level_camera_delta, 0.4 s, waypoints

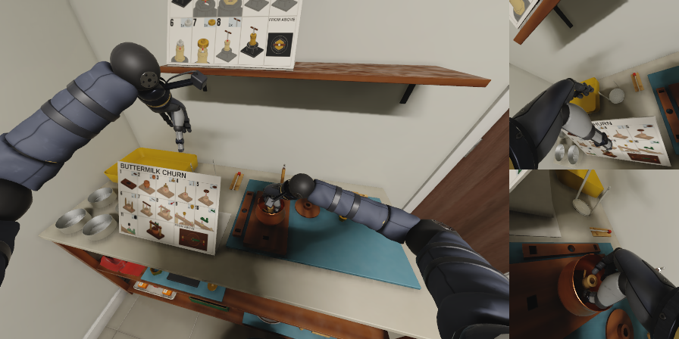R 64 541 434, -1 100 1, -56 -1 83, 22, tips 15 21 124, 15 73 125, 6 43 73, -10 40 63, -22 39 58. L -210 243 454, 0 100 0, 15 0 -99, 96, tips 15 12 123, 21 -106 124, 4 -106 125, -13 -107 122, -28 -104 102. Base. Camera 648, 0 63 78, 100 0 0

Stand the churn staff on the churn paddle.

R500483500500500500501t500500500i500500500m500500500r500500504l500499501 L500500500 B500500500
